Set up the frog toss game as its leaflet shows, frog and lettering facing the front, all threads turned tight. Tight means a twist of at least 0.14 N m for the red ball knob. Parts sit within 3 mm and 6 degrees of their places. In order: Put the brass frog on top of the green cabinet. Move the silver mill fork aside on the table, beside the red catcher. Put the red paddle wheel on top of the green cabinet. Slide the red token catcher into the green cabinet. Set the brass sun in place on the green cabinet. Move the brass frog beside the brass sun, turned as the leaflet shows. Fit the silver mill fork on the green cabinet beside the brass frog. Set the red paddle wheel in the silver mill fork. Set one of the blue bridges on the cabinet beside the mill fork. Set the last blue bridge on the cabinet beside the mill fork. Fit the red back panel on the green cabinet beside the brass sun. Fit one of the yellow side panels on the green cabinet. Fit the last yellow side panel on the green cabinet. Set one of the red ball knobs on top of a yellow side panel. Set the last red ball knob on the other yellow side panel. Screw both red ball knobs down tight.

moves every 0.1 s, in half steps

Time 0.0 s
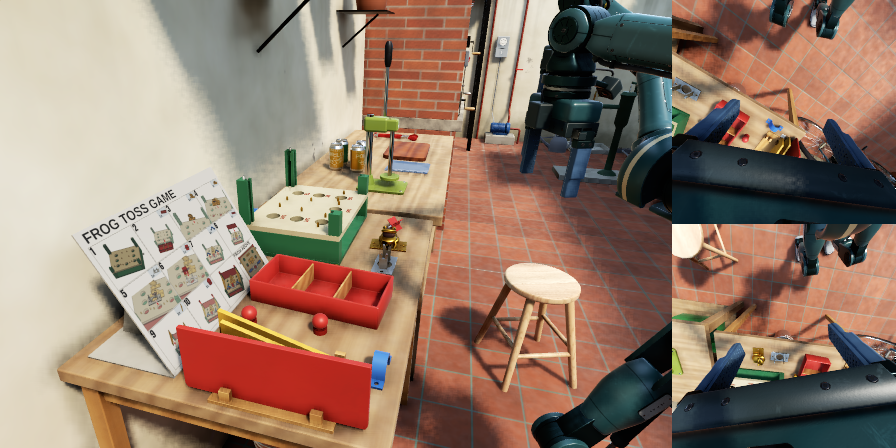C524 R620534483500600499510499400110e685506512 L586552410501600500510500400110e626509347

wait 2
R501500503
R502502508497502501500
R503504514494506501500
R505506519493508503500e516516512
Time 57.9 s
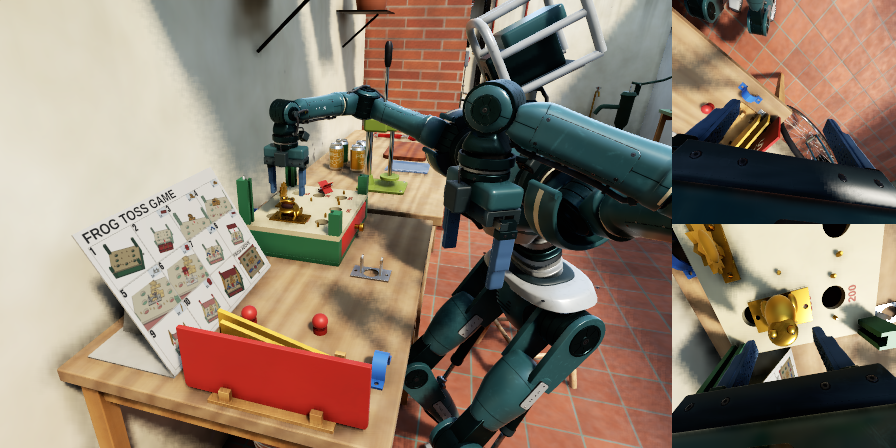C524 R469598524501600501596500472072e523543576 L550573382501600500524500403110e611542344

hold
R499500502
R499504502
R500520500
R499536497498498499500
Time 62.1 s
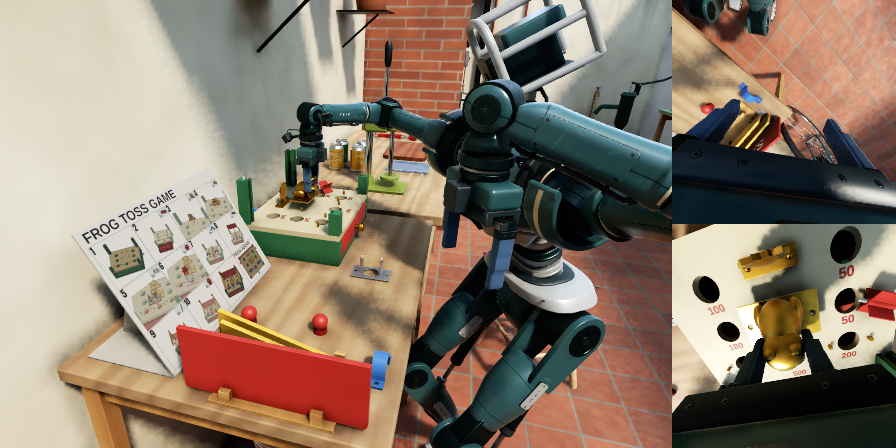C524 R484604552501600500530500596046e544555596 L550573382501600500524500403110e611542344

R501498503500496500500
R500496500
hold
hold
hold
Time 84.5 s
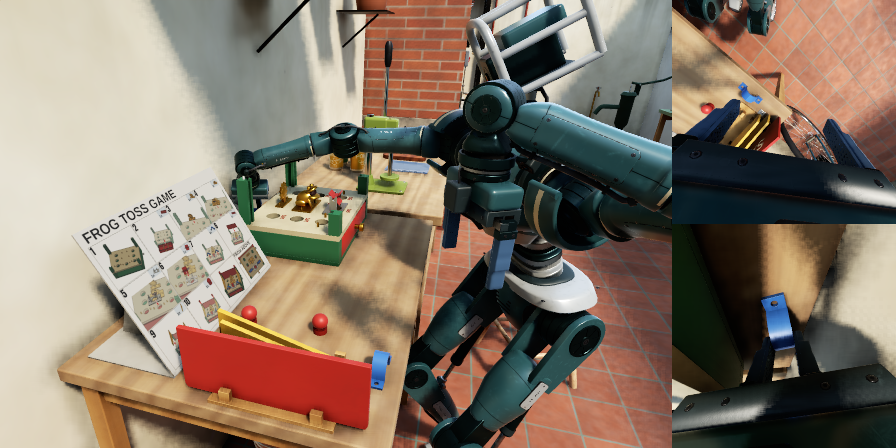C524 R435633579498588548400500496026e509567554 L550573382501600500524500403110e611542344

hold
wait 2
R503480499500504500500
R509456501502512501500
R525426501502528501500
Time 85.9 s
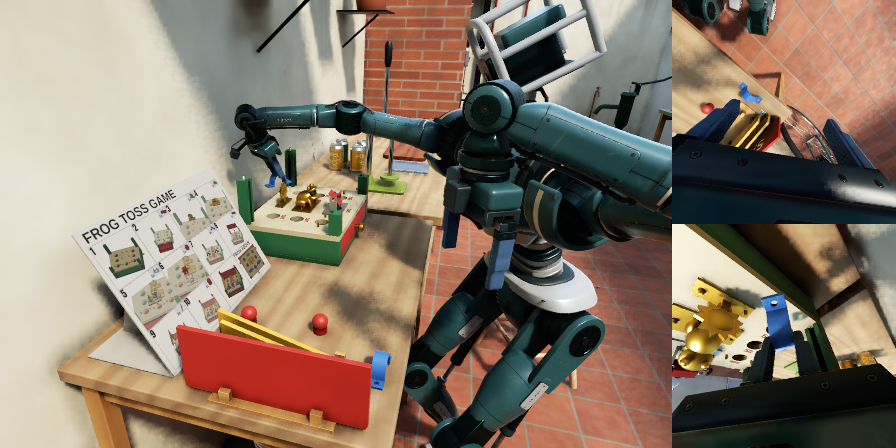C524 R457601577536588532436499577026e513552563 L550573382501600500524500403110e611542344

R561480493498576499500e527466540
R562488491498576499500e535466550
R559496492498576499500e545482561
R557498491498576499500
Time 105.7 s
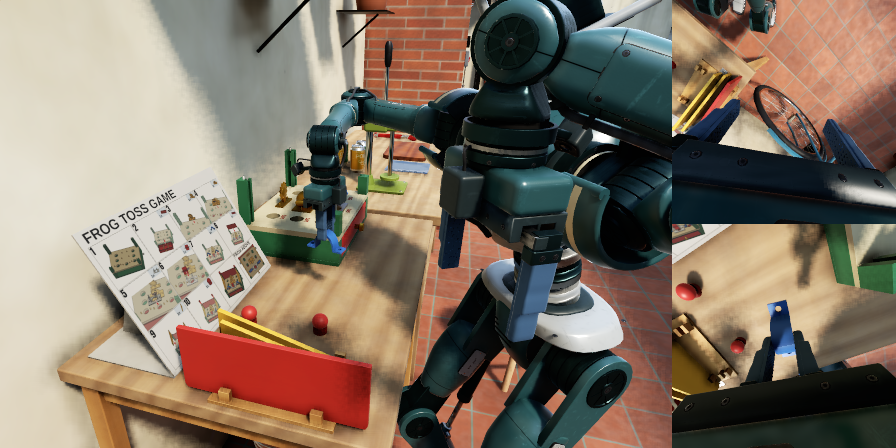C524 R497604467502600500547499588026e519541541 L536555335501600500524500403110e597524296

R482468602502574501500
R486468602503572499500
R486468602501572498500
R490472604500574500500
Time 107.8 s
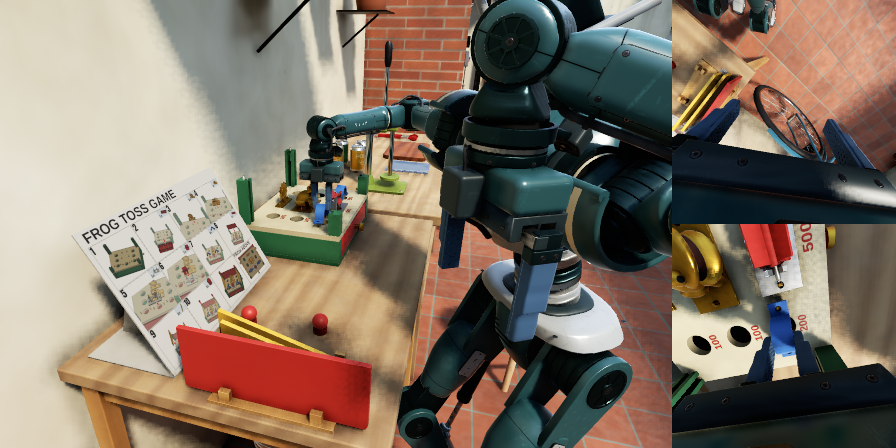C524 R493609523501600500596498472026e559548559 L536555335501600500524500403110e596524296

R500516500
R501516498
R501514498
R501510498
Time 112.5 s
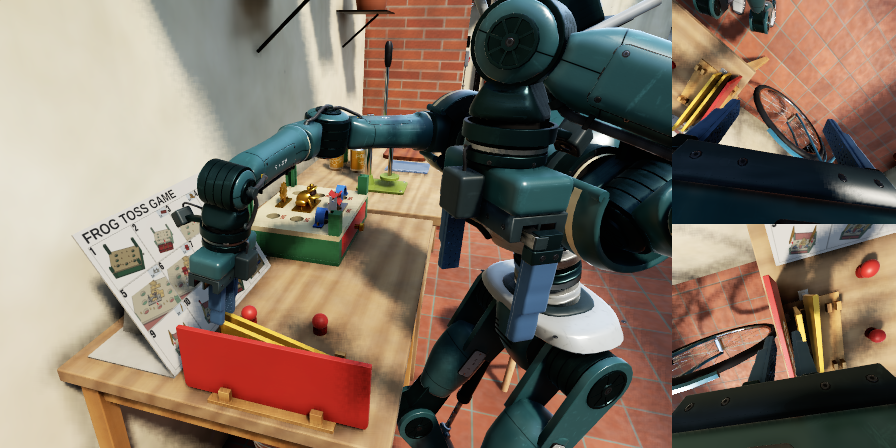C524 R458600387487599505529499596022e498540452 L536555335501600500524500403110e596524296

R532502489499500494500
R551506482497498489500
R560510478497498486500
R560516478497500486500
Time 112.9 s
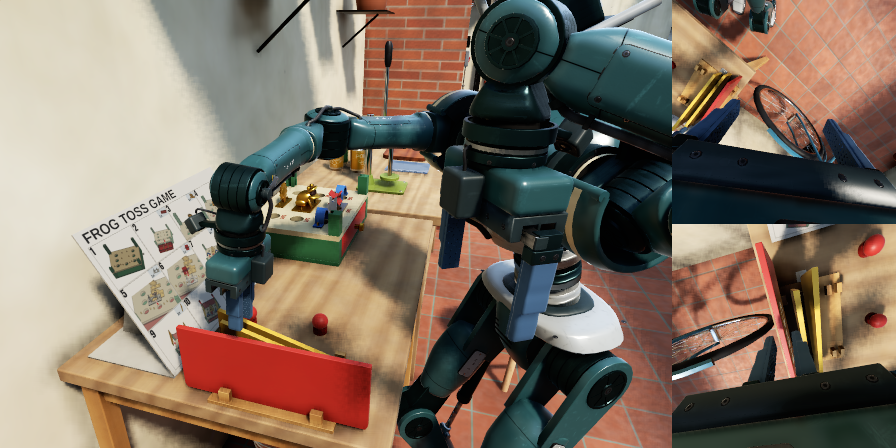C524 R467601383494600503528499596022e498541452 L536555335501600500524500403110e596524296

R554518481496500488500
R540516485496500491500
R527510491499500494500
R513506494
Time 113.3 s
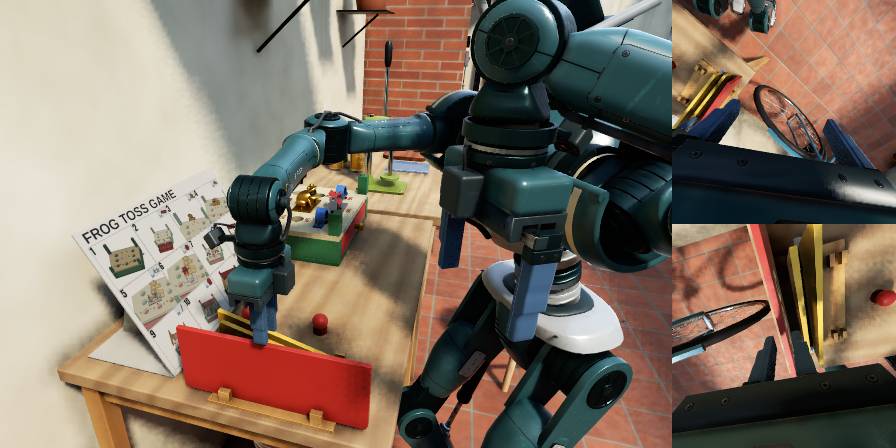C524 R475604380500600501528499596022e498543451 L536555335501600500524500403110e596524296

hold
hold
R499500502
R499504502
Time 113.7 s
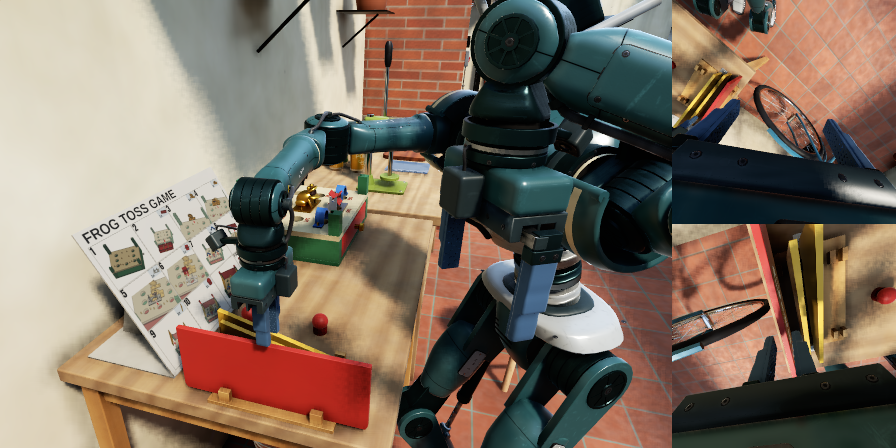C524 R477604380500600501528499596022e498544451 L536555335501600500524500403110e596524296

R500518500499500497500
R500536500
R500548500
R500550500
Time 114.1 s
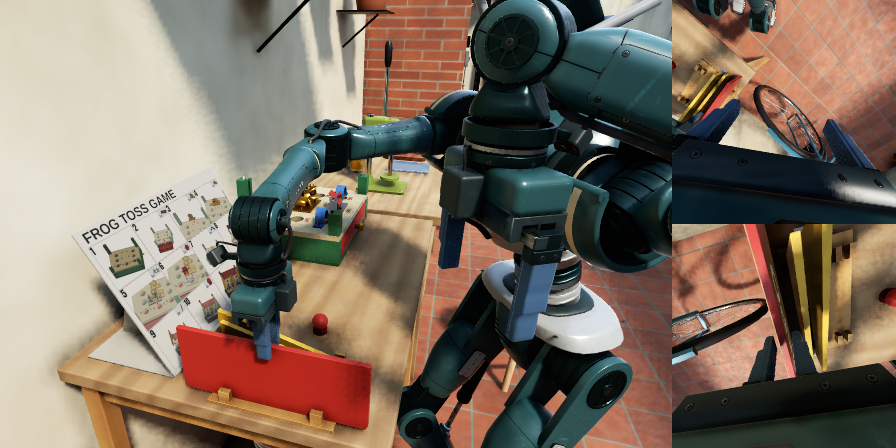C524 R477612380502600501528499596022e498547451 L536555335501600500524500403110e596524296

R500540500
R500528500
R500514500
hold
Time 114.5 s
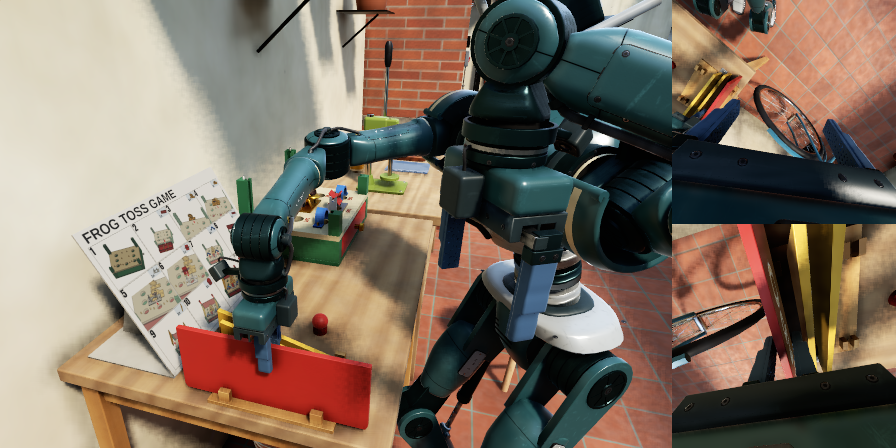C524 R477617380501600501528499596022e498551450 L536555335501600500524500403110e596524296

hold
R500500500500500500478
hold
hold
hold
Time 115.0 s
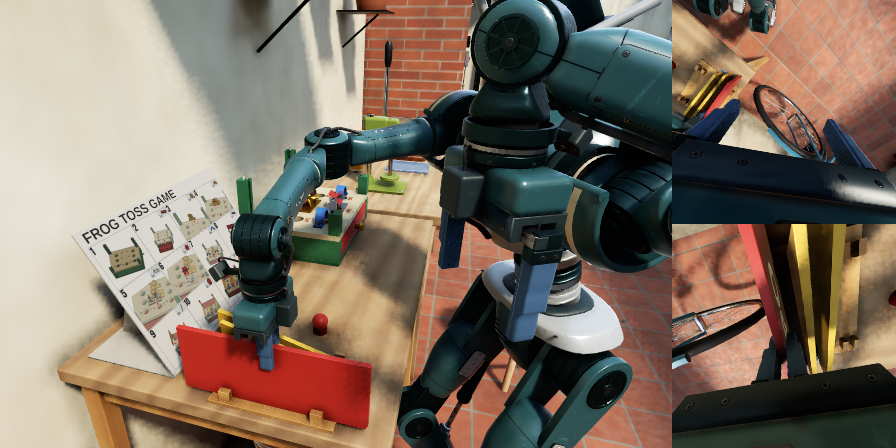C524 R477617380501600501528499596009e498551450 L536555335501600500524500403110e596524296

hold
hold
R502480501
R501456503
R499422502
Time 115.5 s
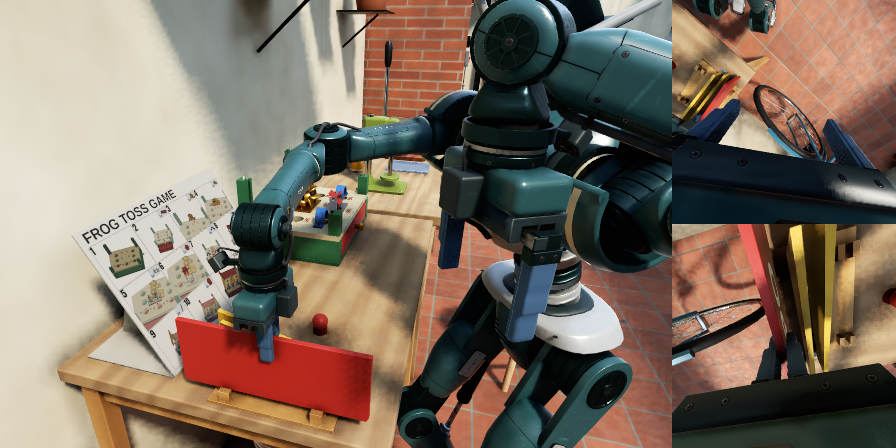C524 R477611380501600501528499596009e498548451 L536555335501600500524500403110e596524296

R500400504
R500384512501502498500
R495380527500506500500
R491396556500512500500
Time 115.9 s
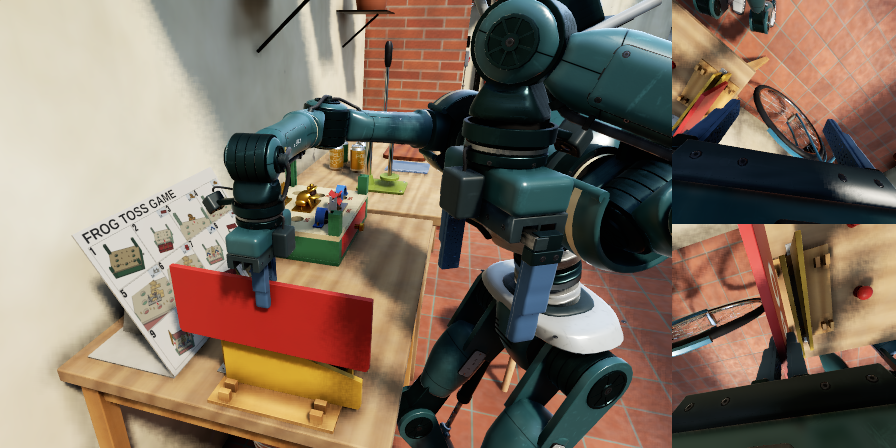C524 R476588384502600500531499595009e497537454 L536555335501600500524500403110e596524296

R488422584502520501500
R483448607502526501500
R482466618502530501500
R482474625502532501500
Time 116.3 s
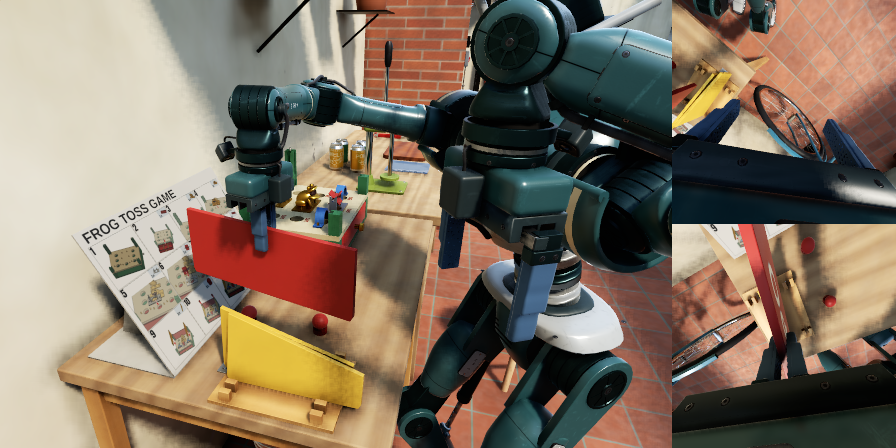C524 R473577406501600501548499587009e493530474 L536555335501600500524500403110e596524296

R482474628503532499500
R482476628501532498500
R482476625500532500500
R482476625502532501500
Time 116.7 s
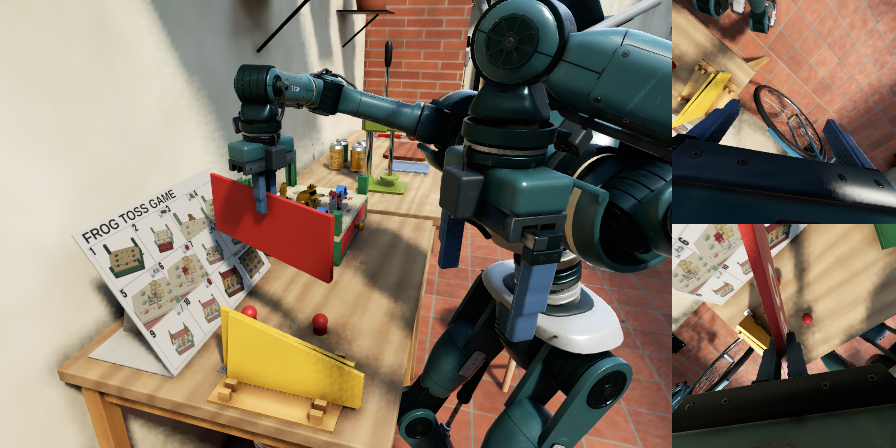C524 R470573429501600501565499576009e495528498 L536555335501600500524500403110e596524296

R481474627502532501500
R481476627503530499500
R482474625502530501500
R481474622502532501500
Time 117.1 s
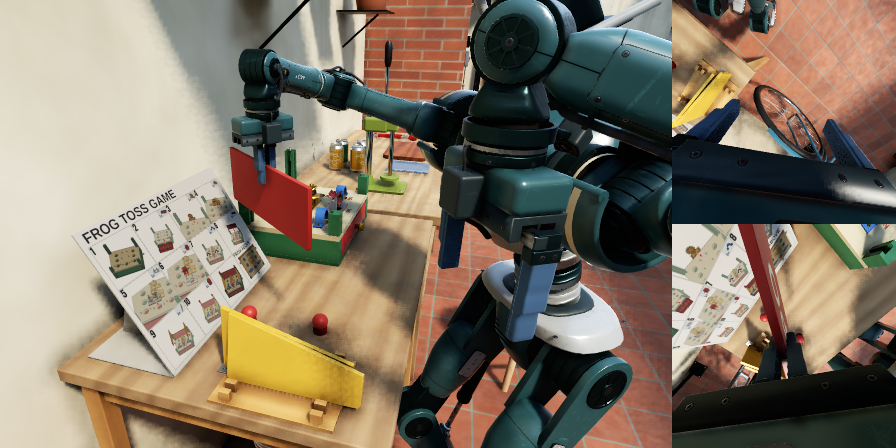C524 R466567459500600502582499557009e502528518 L536555335501600500524500403110e596524296

R480474624502532501500
R482478625503532499500e546502566
R482480625503532499500e546502559
R481484627502532501500e545508553
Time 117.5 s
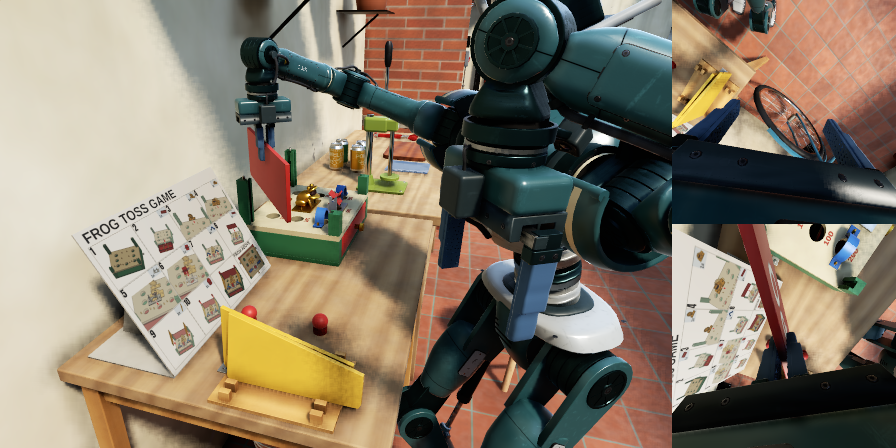C524 R462562485501600503593498537009e512529532 L536554335501600500524500403110e596524296

R481488627502530501500e542512547
R479490626502530501500e538508537
R481490627504532500500
R481488627503532502500
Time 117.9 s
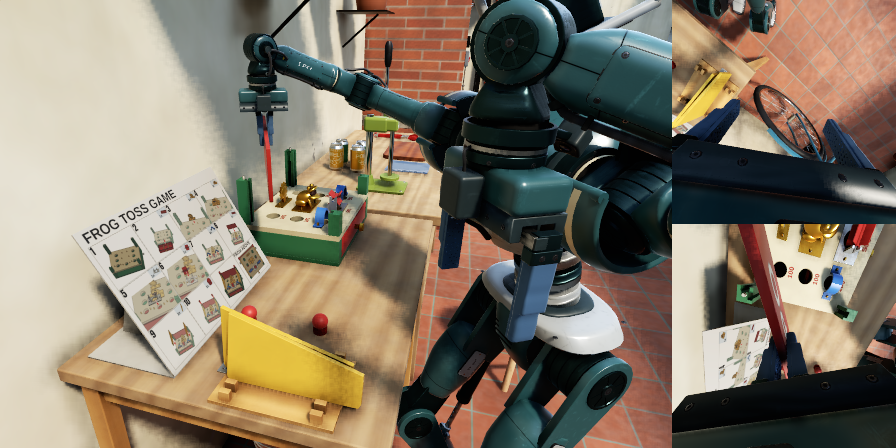C524 R459561512502600504599498515009e520531541 L536555335501600500524500403110e596525296

R479488626502532501500
R479488626502532501500
R479490626502532501500
R479490621503530502500
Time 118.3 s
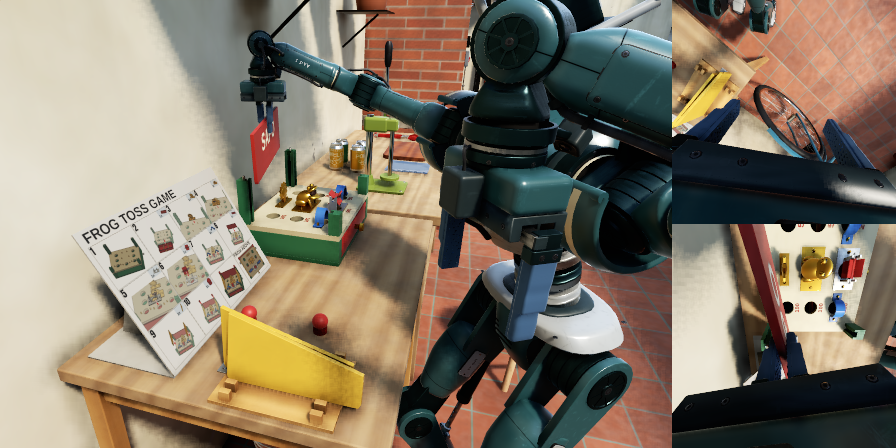C524 R455559539502600504600498492009e523532543 L536554335501600500524500403110e596525296

R481490615504528500500
R481492599503524499500
R484494579502520501500
R489500556503514502500
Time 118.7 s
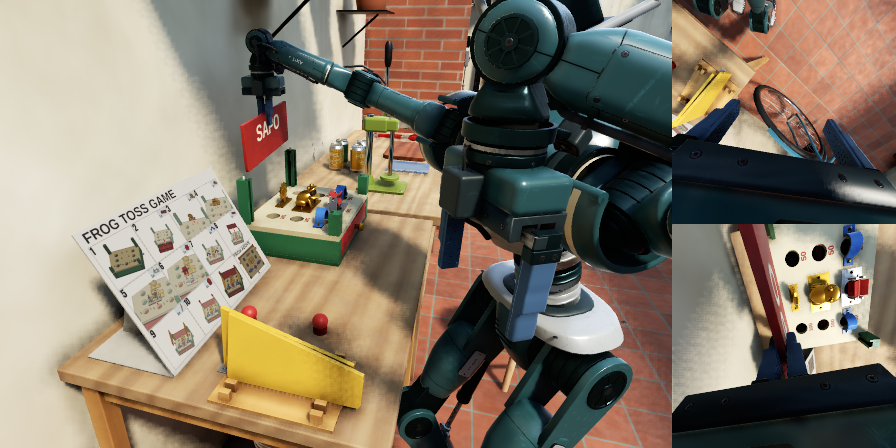C524 R453558558503600505597498475009e520530540 L536555335501600500524500403110e596525296

R492504535503508502500
R494504517502504501500
hold
hold
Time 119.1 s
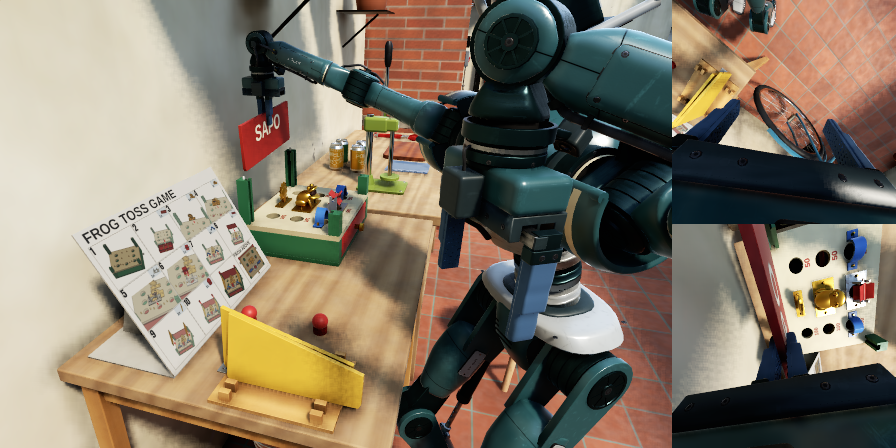C524 R452559562503600506596499472009e519529539 L536555335501600500524500403110e596525296

hold
hold
R504508493e512500515 Le501492498
R508516491
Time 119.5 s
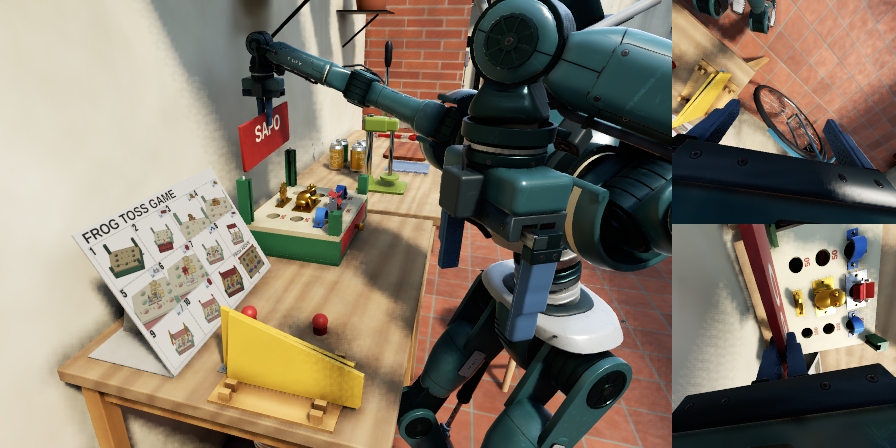C524 R453560561503600506596499472009e519529540 L536554335501600500524499403110e596524296

R509522494
R502522497
R499516497
R499512497
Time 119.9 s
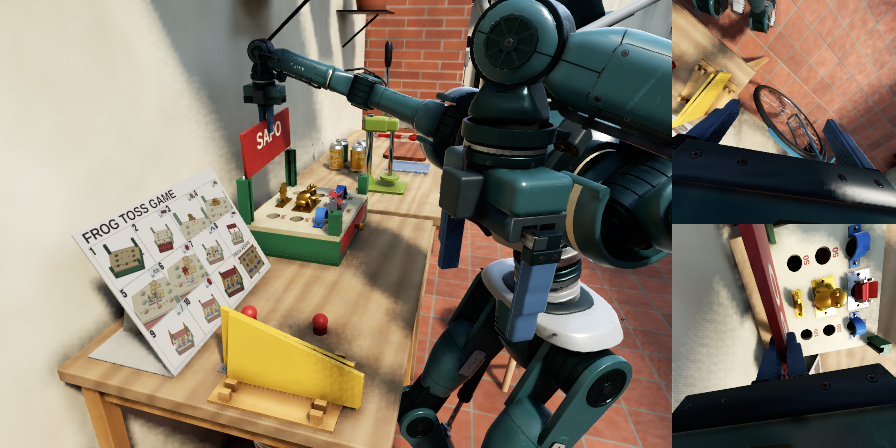C524 R453564560503600506596499472009e522531542 L536555335501600500524500403110e597524296

R500506496499500502500
R498502492
R499502494497500501500
R500504500496500500500
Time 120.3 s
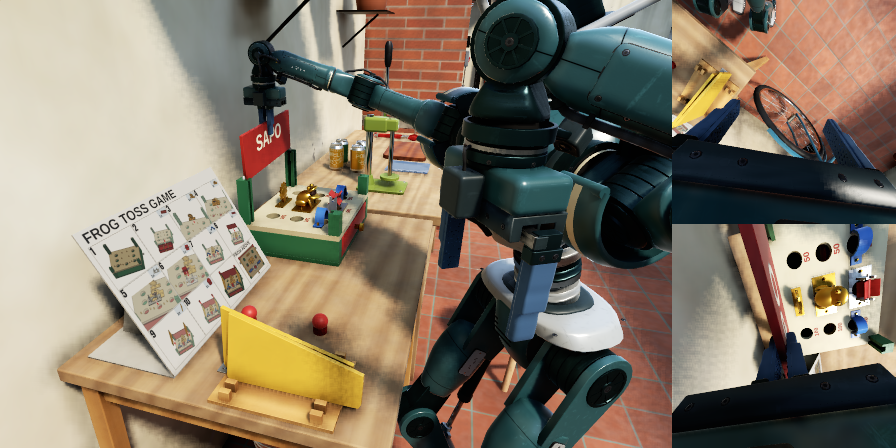C524 R453565560502600505596499472009e522532543 L536555335501600500524500403110e597524296

R501506503494500501500
R501508503494500501500
R501510503494500501500
R501512503494500501500
